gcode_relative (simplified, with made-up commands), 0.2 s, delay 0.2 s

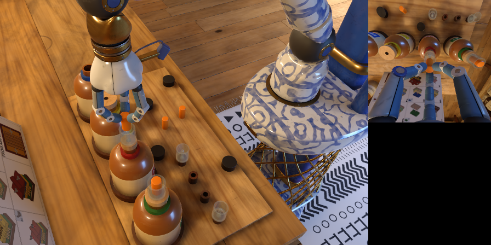R 604 37 275, -2 1 -100, 44 90 0, 13, tips 0 -15 146, 13 7 146, -12 7 146. Base. Camera 718 446 744, -34 -55 -76, -88 47 5

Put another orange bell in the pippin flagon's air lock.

G91 G1 X0.1 Y-0.3 Z-11.3 A0.0 B0.0 C0.0 S0.5
